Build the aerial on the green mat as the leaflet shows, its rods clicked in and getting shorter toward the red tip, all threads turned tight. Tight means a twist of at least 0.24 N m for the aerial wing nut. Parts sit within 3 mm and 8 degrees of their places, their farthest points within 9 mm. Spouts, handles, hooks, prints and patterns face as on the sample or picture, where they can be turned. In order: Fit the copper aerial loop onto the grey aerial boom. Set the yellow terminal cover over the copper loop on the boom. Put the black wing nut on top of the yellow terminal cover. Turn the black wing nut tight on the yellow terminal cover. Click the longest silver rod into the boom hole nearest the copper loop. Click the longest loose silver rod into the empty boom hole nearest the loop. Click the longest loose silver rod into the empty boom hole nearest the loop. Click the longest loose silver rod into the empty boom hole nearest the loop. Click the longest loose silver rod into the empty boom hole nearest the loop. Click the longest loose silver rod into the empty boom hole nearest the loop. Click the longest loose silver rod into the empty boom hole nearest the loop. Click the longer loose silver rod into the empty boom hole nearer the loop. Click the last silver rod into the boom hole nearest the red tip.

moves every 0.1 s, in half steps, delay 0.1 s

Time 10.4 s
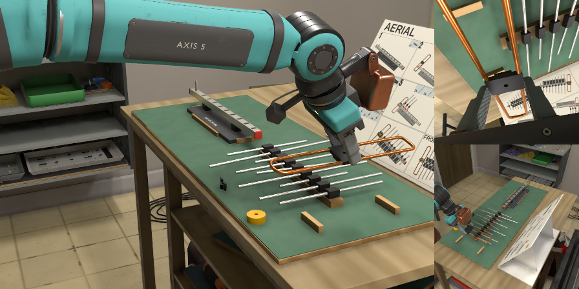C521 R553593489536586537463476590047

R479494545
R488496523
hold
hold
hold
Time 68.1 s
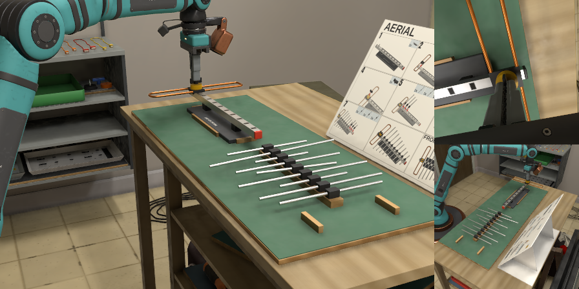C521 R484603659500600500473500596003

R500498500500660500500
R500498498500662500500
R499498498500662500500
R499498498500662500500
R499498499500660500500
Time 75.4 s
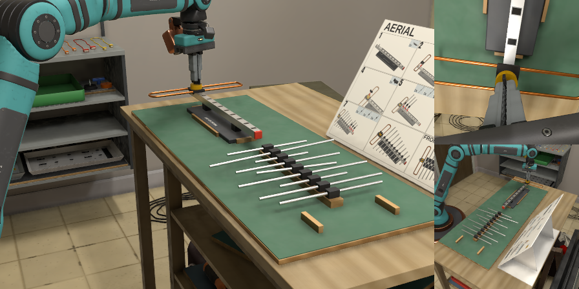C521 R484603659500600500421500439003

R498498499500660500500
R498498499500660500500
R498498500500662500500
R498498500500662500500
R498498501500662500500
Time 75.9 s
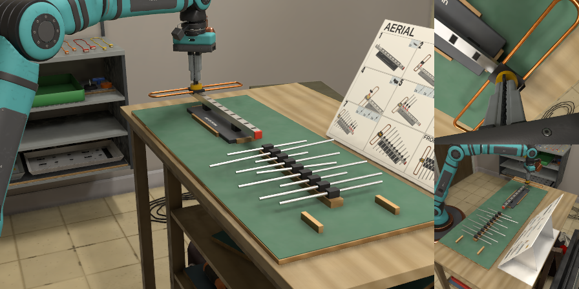C521 R484603659500600500407500536003

R498498501500662500500
R500498500500662500500
R500498500500662500500
R500498500500662500500
R500498500500660500500
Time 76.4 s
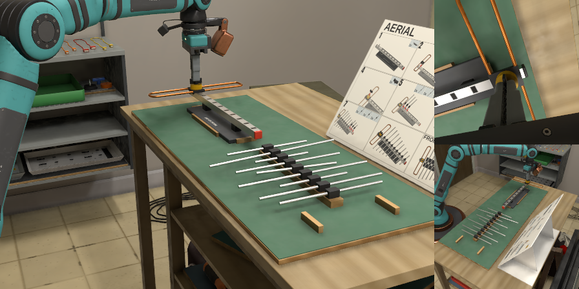C521 R484603659499600500483500599003

R500498500500660500500
R500498498500660500500
R499500498500662500500
R499500498500662500500
R499500499500662500500
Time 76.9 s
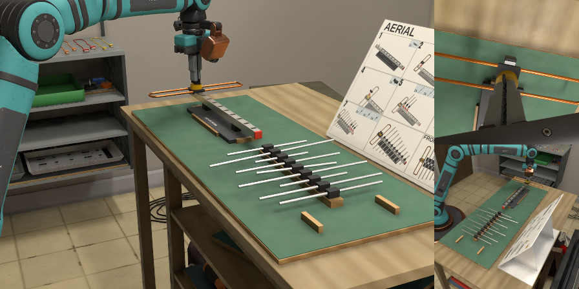C521 R484603659500600500576500565003

R498500499500662500500
R499500497500654500500
R498500498500616500500
hold
hold
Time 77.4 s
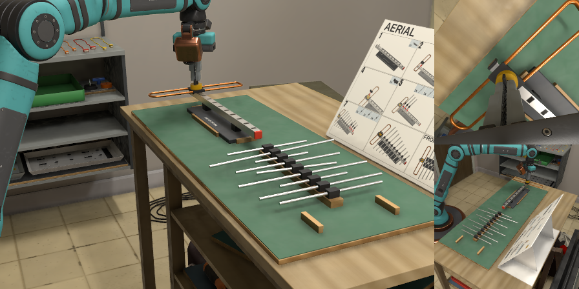C521 R484603659500600500597500478003

hold
hold
hold
R499500498500502500540
hold
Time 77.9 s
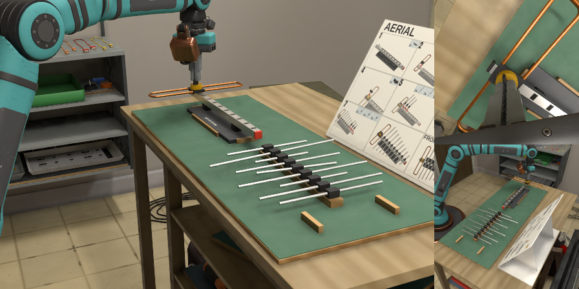C521 R484603659500600500595500470003

hold
hold
R499494496502492499500
R499496496502456499500
R497496497500414500500
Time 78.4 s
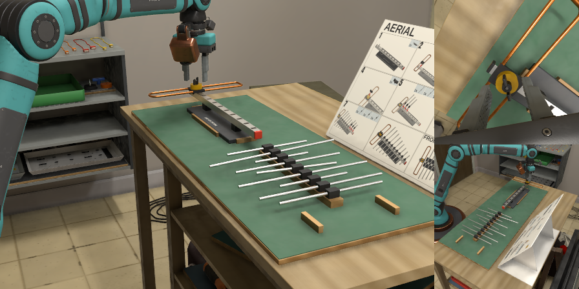C521 R484604660500600500596500470043

R498496499500378500500
R498496498500360500500
R500496498500352500500
R499496496500350500500
R499496497500348500500
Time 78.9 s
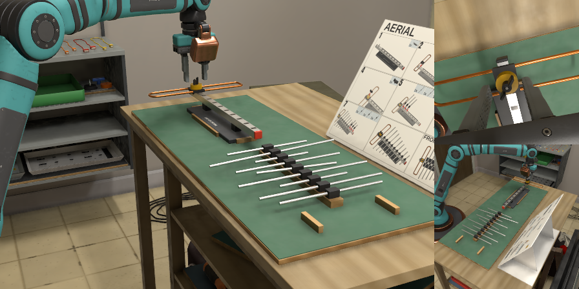C521 R484603659500600500589500546043

R499496497500348500500
R499496499500348500500
R499496498500348500500
R498496496500348500500
R499496496502348500500
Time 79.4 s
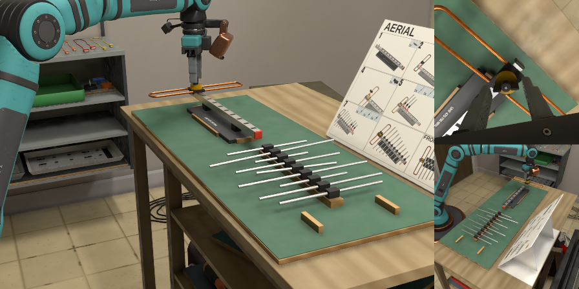C521 R484603660500600500511500599043

R500496496502348500500
R498496498502348500500
R499496497500348500500
R499498497500356500500
R500498497500392500500
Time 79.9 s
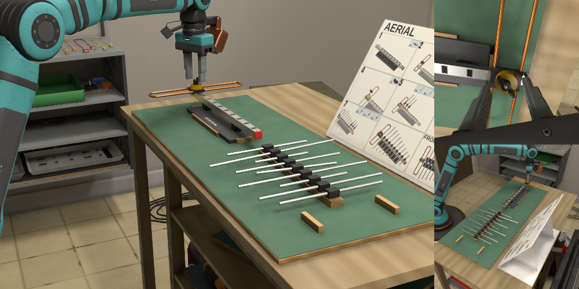C521 R484603659500600500423500564043

R499496498500434500500
R499496498
hold
hold
hold
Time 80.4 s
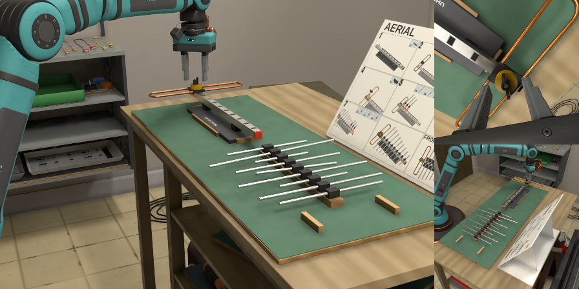C521 R484603660500600499405500531043

hold
R499496496500500500460
R499496496500500500460
R499496496500500500470
hold
hold
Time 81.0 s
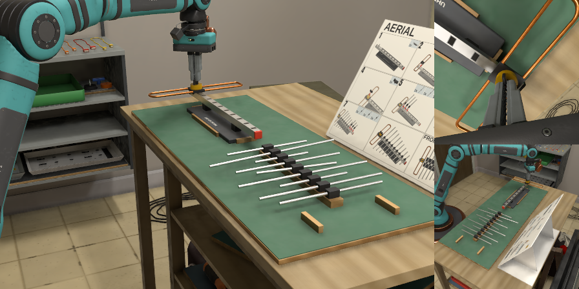C521 R484603659500600499405500531004

hold
R499498498500508500500
R499498498500540500500
R497498499500576500500
R497498499500608500500
R499498498500624500500
R498498497500632500500
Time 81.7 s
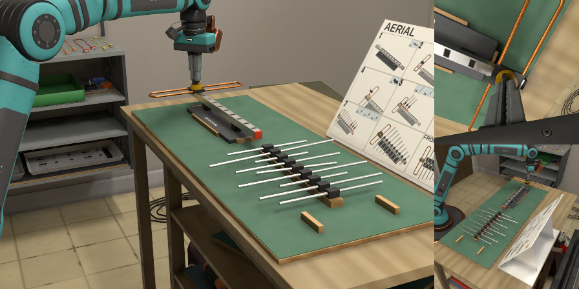C521 R484603659500600499417500556003

R497498497500632500500
R497498498500620500500
R498498499500604500500
R498498499500592500500
R498498498500582500500
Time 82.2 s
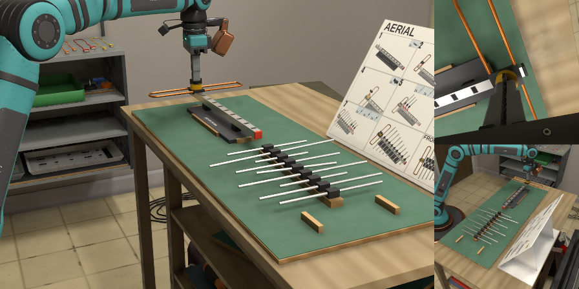C521 R484603659499600500483500598003

R498498498500560500500
hold
hold
hold
hold
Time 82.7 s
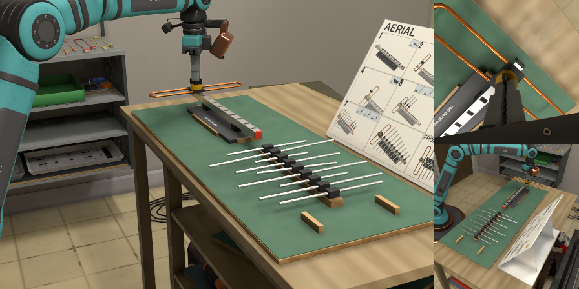C521 R484603659500600500520500598003

hold
R498498498500520500500
R498498498500540500500
R498498498500558500500
R498498499500566500500
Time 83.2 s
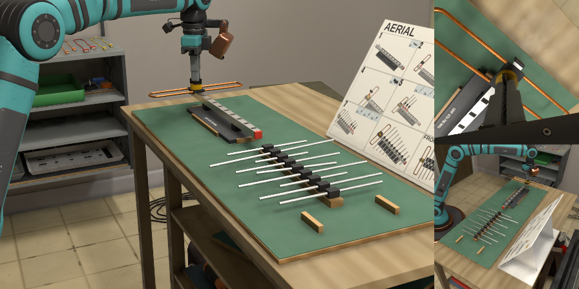C521 R484603659500600500527500596003

R497498499500568500500
R497498499500570500500
R497498499500570500500
R497498500500568500500
R497498500500552500500
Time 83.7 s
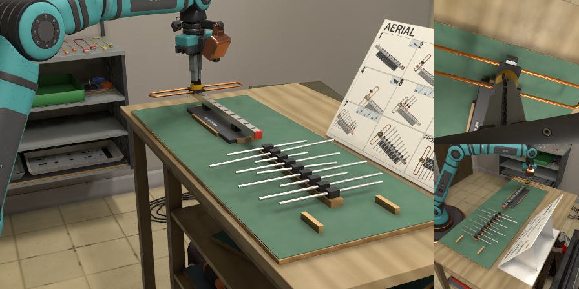C521 R484603659500600500565500576003

hold
hold
hold
hold
hold
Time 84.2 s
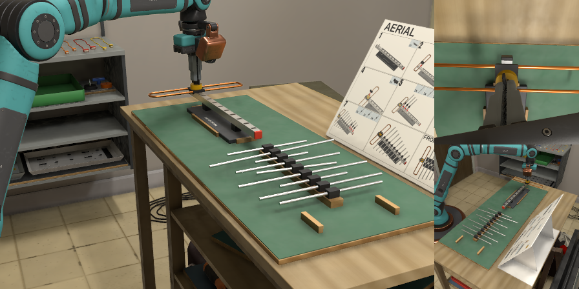C521 R484603659500600500580500560003

R498498499502522501500
R498498499502542501500
R498498499502558501500
R498498499502566501500
R497498501500570500500
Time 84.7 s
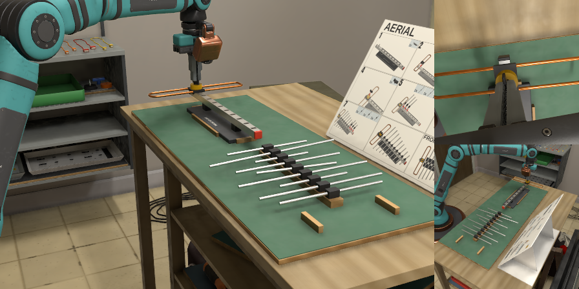C521 R484603659500600500590500544003

R498498499500568500500
R498498499500554500500
hold
hold
hold
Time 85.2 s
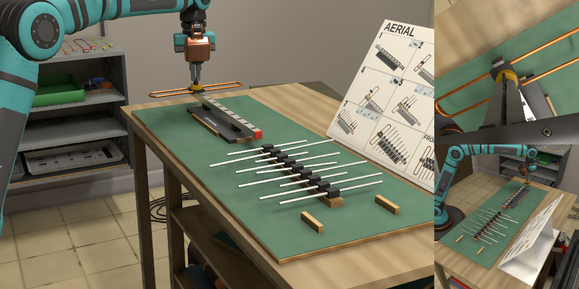C521 R484603659500600500599500513003

R498498500
hold
R498498500502504500517
hold
hold
hold
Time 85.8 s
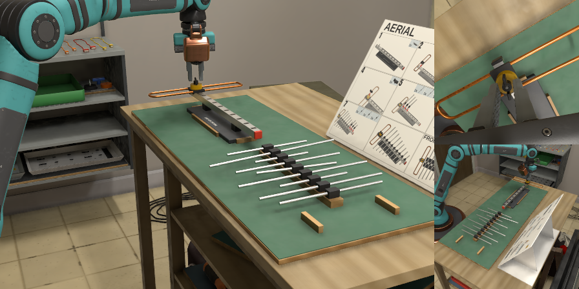C521 R484604660500600500599500511020

R500492496
R500480496
R503466490500498500500
R512456463496484500500
R525456430492468499500
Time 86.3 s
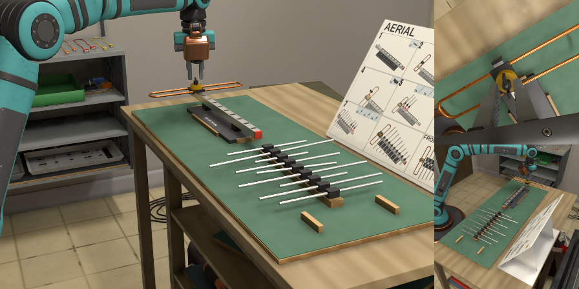C521 R484602659500600500600500510020

R540466394488448497500
R551480366487436494500
R558490351486428491500
R560494343485424489500
R563496342484422487500
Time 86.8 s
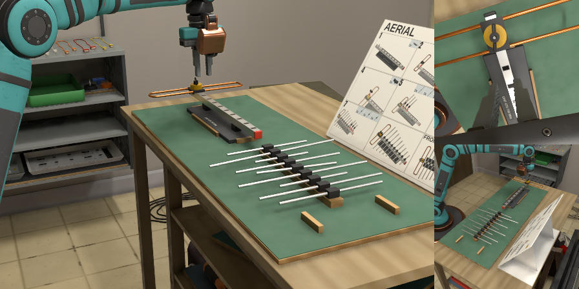C521 R491597642503600495592499539020

R564496341484422487500
R564496343485422487500
R562496343486422486500
R564496344488422484500
R564496345491422482500
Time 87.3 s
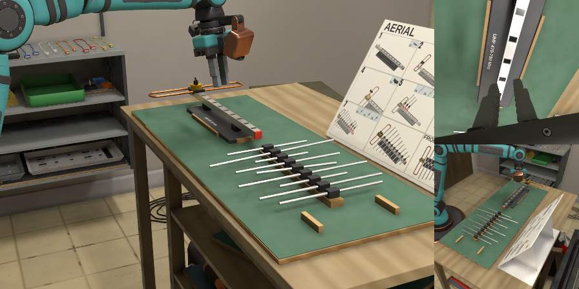C521 R503596613515598490562499579020

R564496346494422480500
R565496347496422479500
R565496348497422480500
R564496351497424480500
R562496353499424480500
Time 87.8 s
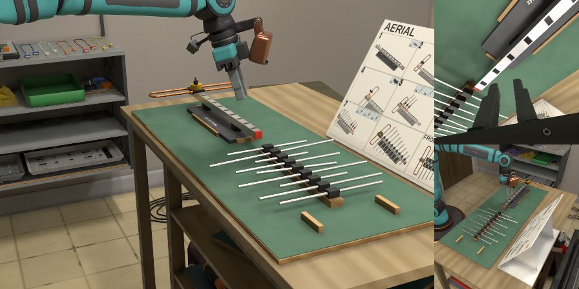C521 R515596585529596497515498599020

R560496357499426480500
R554504368501432480500
R547516385501440482500
R533530413501454486500
R523540440501468490500
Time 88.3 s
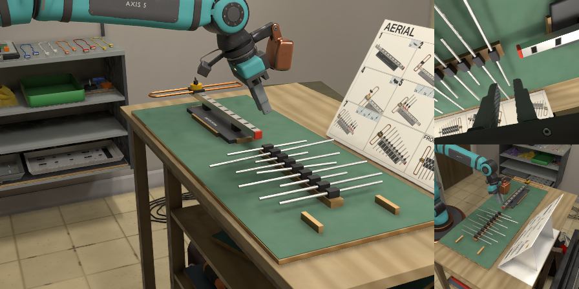C521 R526597559538592513469499595020

R515548463502480494500
R507550479
R503548488501494498500
R498544495
R499532497
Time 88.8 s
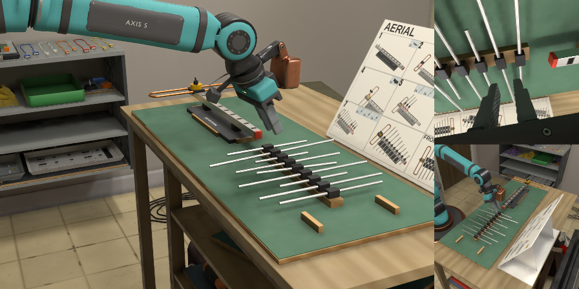C521 R530606551539590520455499589020

hold
R498506499
hold
hold
hold
hold
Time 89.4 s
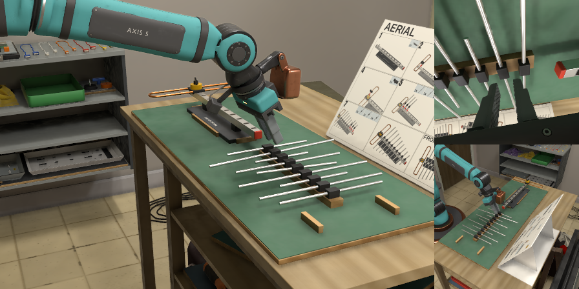C521 R530610551540590520455500589020

hold
R497498501
R496498503
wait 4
R502506496
R503514495
R503526495500502500500
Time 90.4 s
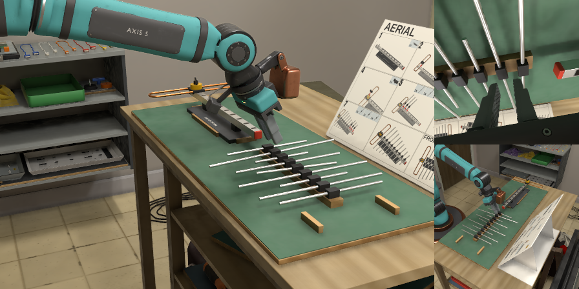C521 R530610551540590520455500589020

R502534496
R501534498
R498530499
R498520499
hold
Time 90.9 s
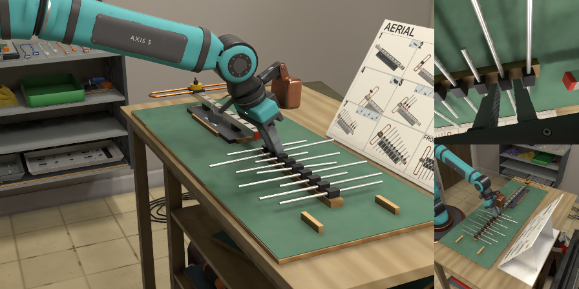C521 R530616550540590520455500589020

hold
hold
hold
R498498499500500500480
hold
hold
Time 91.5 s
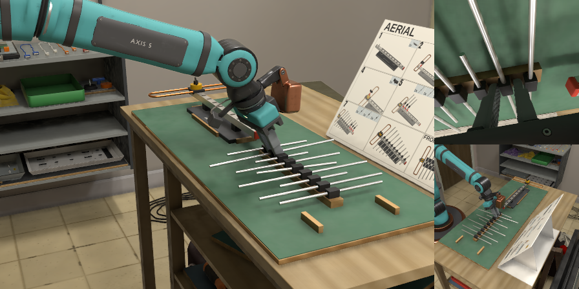C521 R530617550540590520455500589015

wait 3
R498496499
R498482499
R497466501
R497446501
R495432506
R488420523
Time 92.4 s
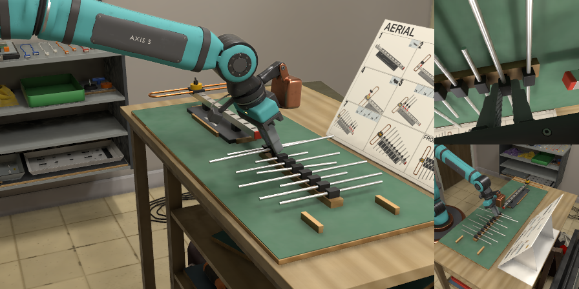C521 R530614550540590520455500589014

R479416547
R465430583500502500500
R453450613
R442474634500502500500
R438486645500502500500
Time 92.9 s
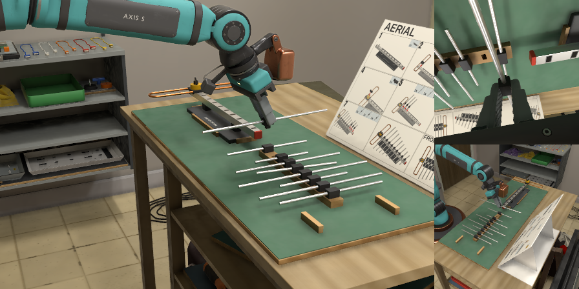C521 R526601560540590519456500590014

R435494648500502500500
R435496649500504500500
R436498649
R436496649
R436496649502502501500
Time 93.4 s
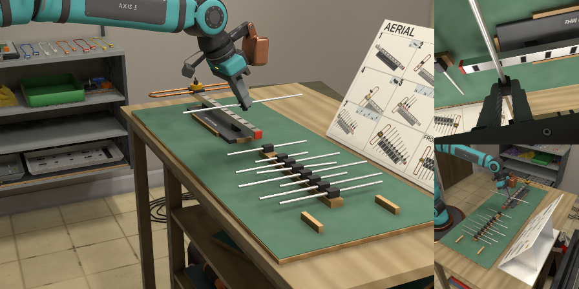C521 R515600587540590518458501591014

R436498649502502501500
R436498649502504501500
R435498648
R436498649
R436498647500502500500
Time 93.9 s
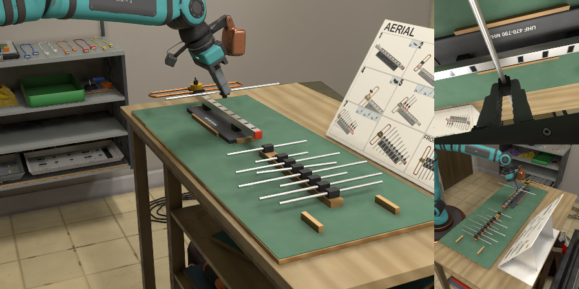C521 R503600616540590517460500592014

R441500636
R448504621503502499500
R458512593503502499500
R468518569503502499500
R480526542
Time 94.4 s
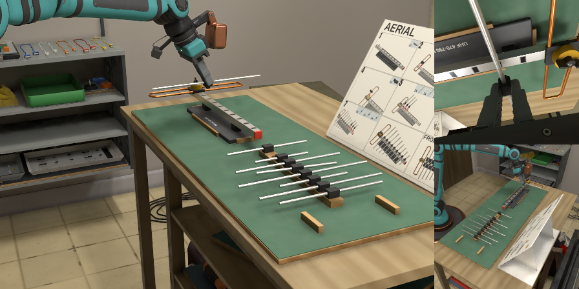C521 R493600641541590517461500592014

R488528523
R494522508
hold
hold
hold
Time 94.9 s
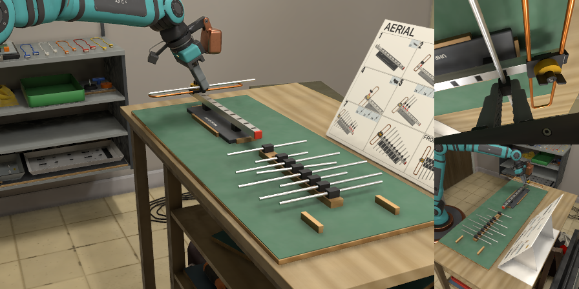C521 R491605646541590517462500592014

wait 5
R500496496
hold
hold
R500504496
R500512496500502500500
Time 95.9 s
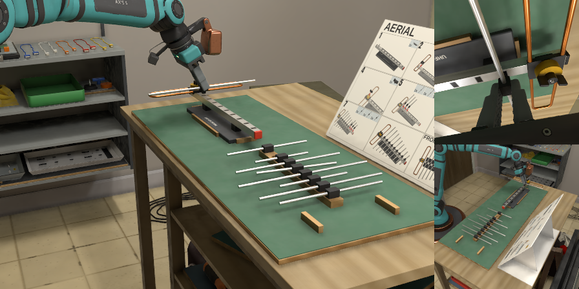C521 R491606646541590517462500592014

R500522496
R499530497
R499534497
R500536496
R500534496
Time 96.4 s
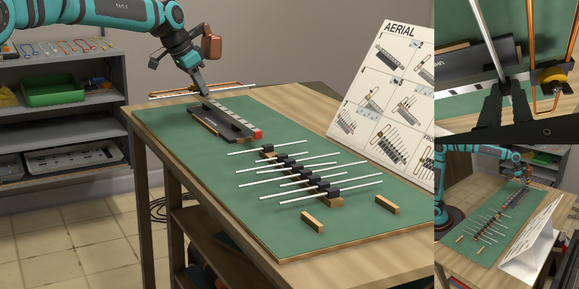C521 R491609646542589517462500593014

R500532496
R500522496
R500512496
R500502496
R500494496
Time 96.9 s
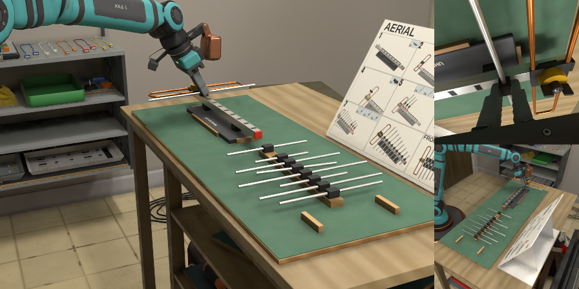C521 R491609646542589518462499593014

R500492496
hold
hold
hold
R500492496500500500510
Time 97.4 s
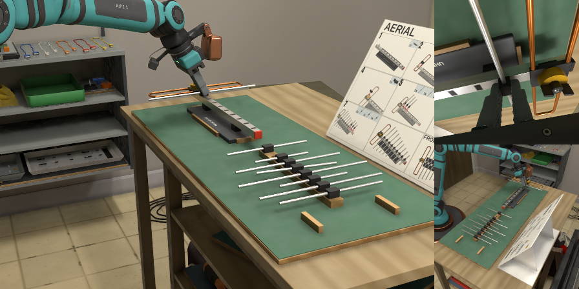C521 R491609646541590517462500593014

R500492496500500500507
hold
hold
R498488499
R499474497
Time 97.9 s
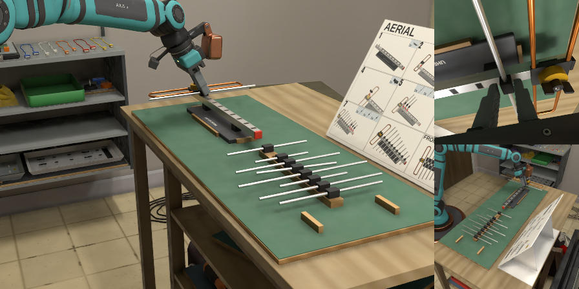C521 R491609646541590517462500593021

R501458492
R506446479
R517446453
R531456418
R544470388
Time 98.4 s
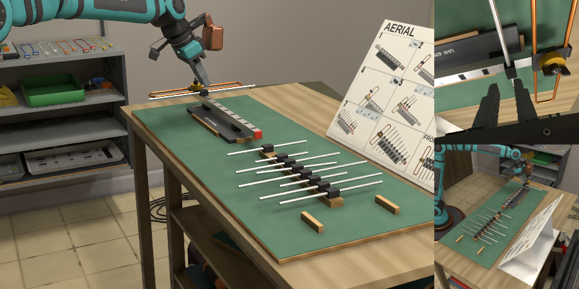C521 R492601643541590517462500593021

R554484367
R557492359
R557494355
R558496353
R558496353
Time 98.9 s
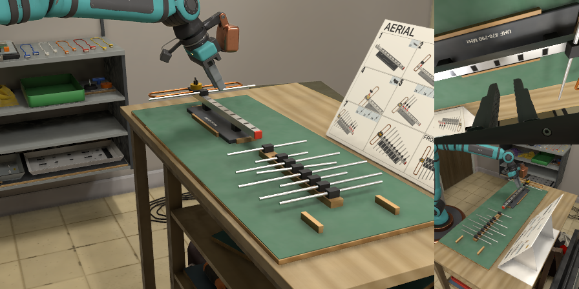C521 R502599619541590517462499592021

R558498353
R558498353
R558498353
R558496353
R558496353498500499500
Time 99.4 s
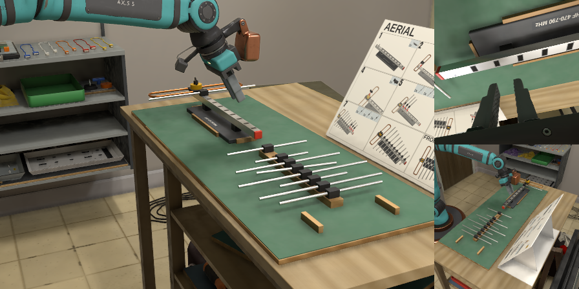C521 R513599592541590517462499592021

R558498353
R558498353
R558498355
R558498355
R558498355
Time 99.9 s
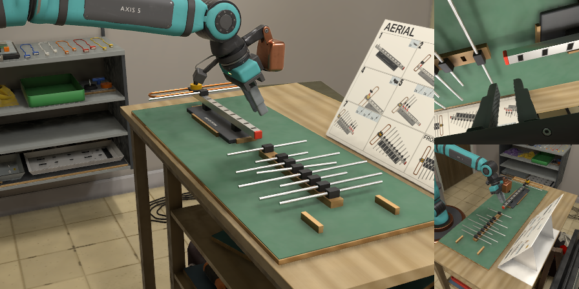C521 R524599565541590517462500592021

R559498353
R558498355
R556498359
R554502364
R547510381
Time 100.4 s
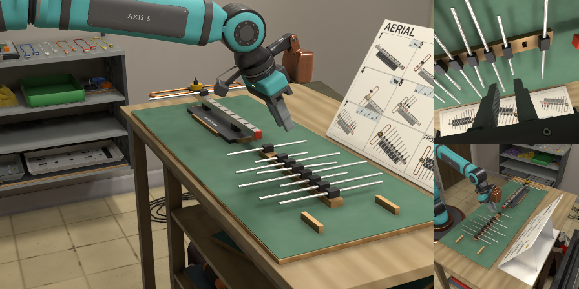C521 R536599538541590517462500592021

R539520401
R527530429
R517538453
R509542473
R503542486
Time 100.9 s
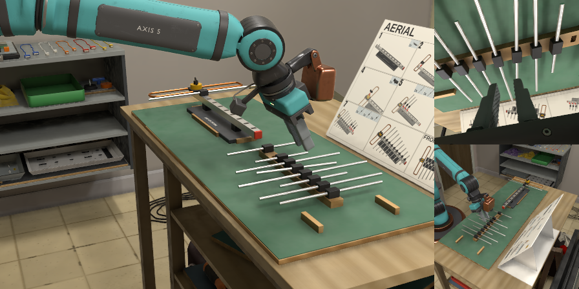C521 R542604522541590517462500592021

R500536494
hold
hold
hold
hold
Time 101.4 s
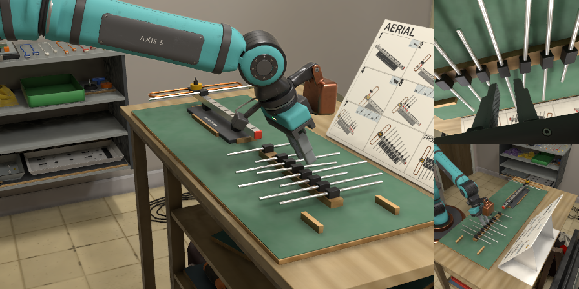C521 R543610520541590517462500592021

hold
hold
R497498501
R497498503
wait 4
R496506498
R496518498
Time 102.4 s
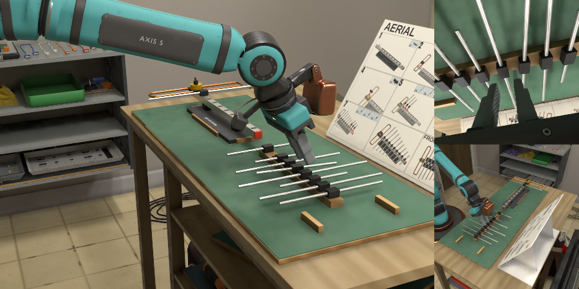C521 R543610521541590517462500592021

R499530497
R499536497
R498534499
R498528499
hold
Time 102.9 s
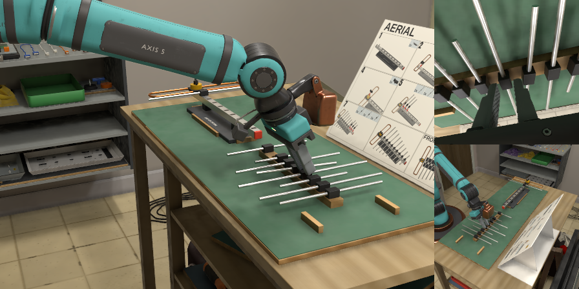C521 R543615520541590517462500592021

R497510501
hold
hold
hold
R498496499
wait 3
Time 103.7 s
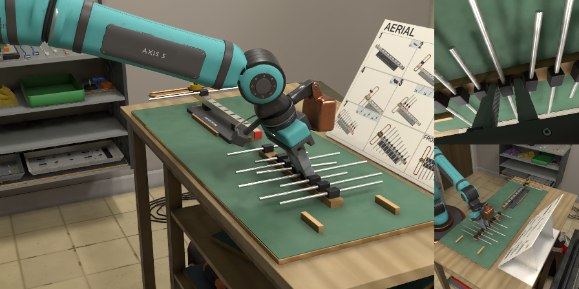C521 R543618520541590517462500592021

R498496499
hold
hold
R498496499500500500479
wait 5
R497490501
R497476501
